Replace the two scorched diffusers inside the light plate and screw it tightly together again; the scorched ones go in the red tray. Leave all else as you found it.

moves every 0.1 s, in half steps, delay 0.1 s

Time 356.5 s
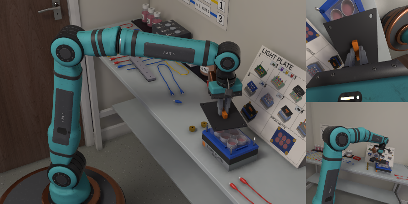C534 R559740591500600501403500476013

R517518445500466500500
R508516475
R502506492498492499500
R498498499
hold
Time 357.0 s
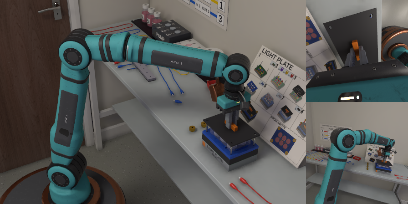C534 R564743578500600501412500453013

hold
R497502501
R497506501
R497514501
R499518502
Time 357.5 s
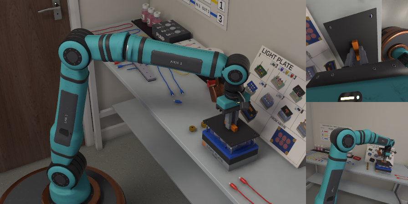C534 R564744578500600500412500453013

R499514502
R497504501
hold
hold
hold
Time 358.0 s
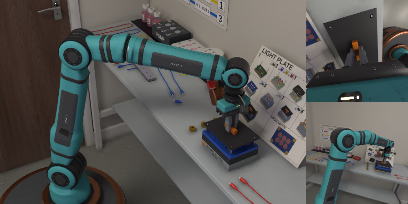C534 R564747578500600500412500453013

R497500501
R497504501
R497510501
R499514502
hold
hold
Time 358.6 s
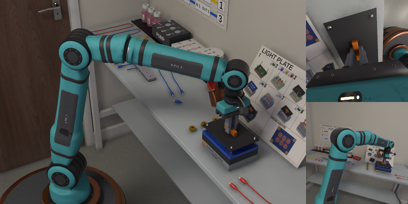C534 R564749578500600500412500453013

R497498501
hold
hold
R497498501500500500522
hold
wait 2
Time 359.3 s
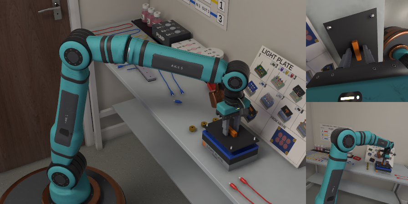C534 R564750578500600500412500453035

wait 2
R497472501
R495446504
R490432519501494498500
R479440539500484500500
R466466572500472500500
R453492597500464500500
